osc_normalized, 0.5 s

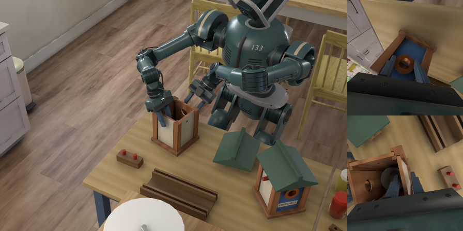R 478 -113 140, 1 41 -91, 100 -3 0, 30. L 333 -108 122, 57 -27 -78, 2 95 -32, 48. Base. Camera 1513 751 1304, -60 -48 -64, -63 77 1

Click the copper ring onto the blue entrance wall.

[0.001, -0.001, -0.068, 0.000, 0.000, 0.000, 0.46, 0.000, 0.000, 0.000, 0.000, 0.000, 0.000, 0.31, 0.000, 0.000, 0.000]
